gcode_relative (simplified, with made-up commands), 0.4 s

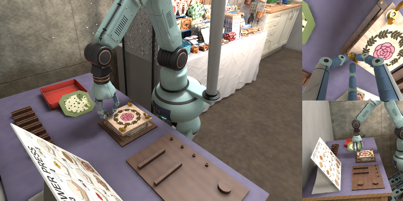R 388 38 68, 0 0 -100, -15 99 -1, 20, tips 0 -18 146, 16 9 146, -16 9 147. Base. Camera 690 650 560, -56 -62 -54, -75 66 1

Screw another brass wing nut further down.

G91 G1 X1.5 Y-3.9 Z-0.6 A0.0 B-0.1 C-29.1 S20.4
